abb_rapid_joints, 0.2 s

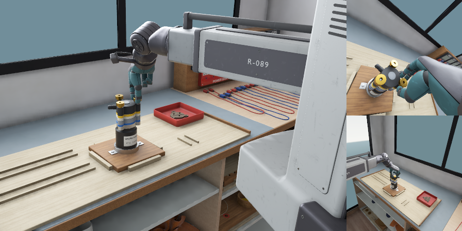R joints -32 89 62 -24 -61 42, 619 291 200, -1 -2 -100, 100 -8 -1, 24, tips 15 28 122, 23 66 123, 6 69 123, -7 29 64, -17 31 56. Torso joints 710. Base. Camera -399 533 572, 87 -31 -38, -32 -95 3
MoveAbsJ [-31.9,89.2,62.3,-24.5,-61.3,42.4], vmax, fine, tool0;
g_MoveTo 24.3;
Set_thumb [14.8,28.0,121.5];
Set_index [23.5,66.0,122.6];
Set_middle [5.7,68.6,123.2];
Set_ring [-7.2,28.9,64.3];
Set_little [-17.0,31.0,56.1];
Set_torso [709.7];
Set_base [0.0,0.0,0.0];

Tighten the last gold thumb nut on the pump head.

MoveAbsJ [-26.0,89.1,48.3,-1.5,-52.4,1.8], vmax, fine, tool0;
g_MoveTo 25.7;
Set_thumb [14.6,27.9,121.5];
Set_index [23.5,67.8,122.6];
Set_middle [5.7,68.4,123.2];
Set_ring [-8.2,29.9,70.6];
Set_little [-17.6,31.5,62.4];
Set_base [-0.1,-0.2,0.0];
